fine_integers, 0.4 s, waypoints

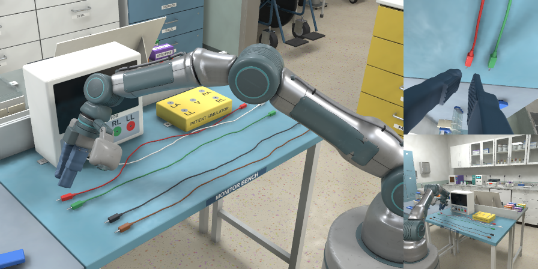R 499 650 60, -12 50 -86, -99 -9 8, 17. Base. Camera -559 832 805, 76 -40 -50, -45 -89 3
49949,65025,5957,-20233,18881,6419,1678,0,0,0

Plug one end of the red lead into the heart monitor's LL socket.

49906,64939,1554,-20294,18753,6502,1678,8,2,-2
